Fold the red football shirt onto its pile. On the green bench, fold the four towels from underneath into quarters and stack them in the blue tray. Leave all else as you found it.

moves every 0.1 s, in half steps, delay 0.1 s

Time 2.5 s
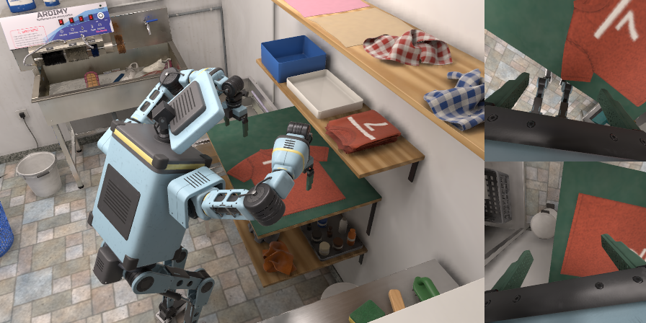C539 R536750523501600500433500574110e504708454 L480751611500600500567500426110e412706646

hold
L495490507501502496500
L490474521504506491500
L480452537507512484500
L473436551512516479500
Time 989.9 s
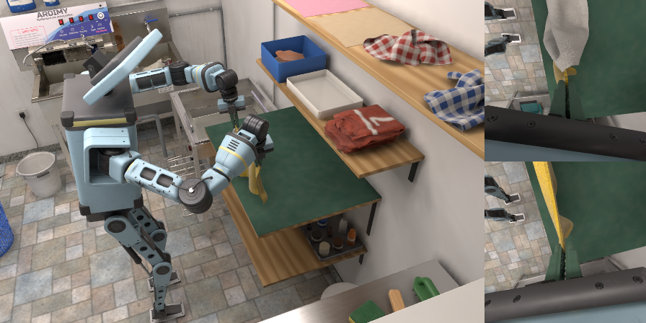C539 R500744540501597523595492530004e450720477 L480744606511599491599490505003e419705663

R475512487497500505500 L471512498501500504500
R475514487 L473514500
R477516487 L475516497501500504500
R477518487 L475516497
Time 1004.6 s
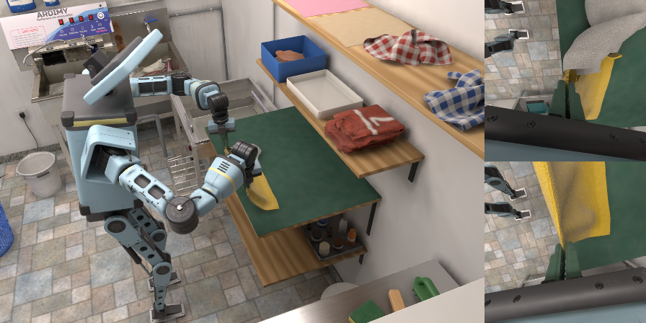C539 R488765531497598522595496530004e440727463 L468765597507599487600494505003e417720665

R496504474 L494502481
R494502475 L492502481496500501500
R492502475498500502500 L490502482
R490502476 L488502482500500502500
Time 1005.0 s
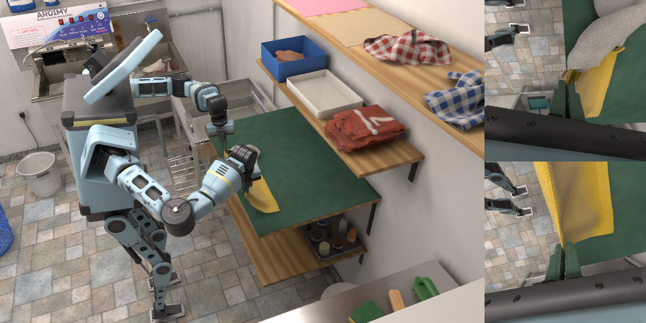C539 R487765527496598521595497530004e437726460 L466765592507598483600494505003e418721663

R488502476 L486502485
R488502476498500502500 L486502485500500502500
R489502478 L484502485
R485502481 L483502489500500502500
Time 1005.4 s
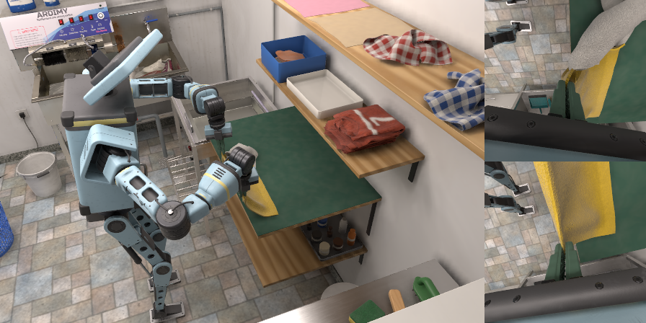C539 R484766522495598521595498530004e434725457 L464766588506598483600494505003e418722661

R484500483 L482502492e500494502
R482500486 L478500493
R481500488 L478500495500500502500
R483502489 L481500498
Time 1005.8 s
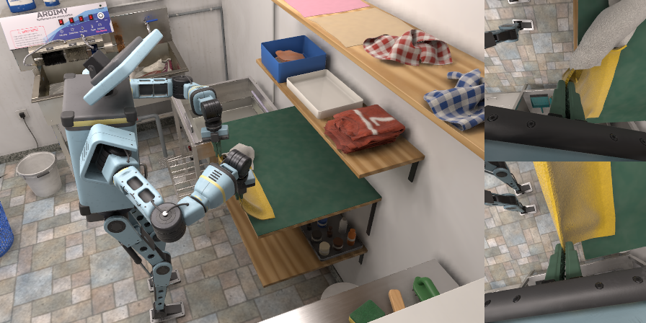C539 R481766519495598521595499530004e431723453 L460766585506598483600495505003e419722661

R490500490 L488500501
R494500493 L492500502
hold
L499500504
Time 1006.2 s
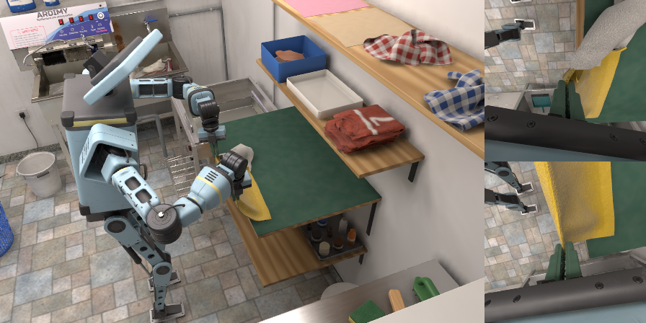C539 R478766518495598521595499530004e429722451 L457766584506598483600495505003e418722661

hold
hold
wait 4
R499504494 L494502501498502500500
R497508495 L488502501496504499500
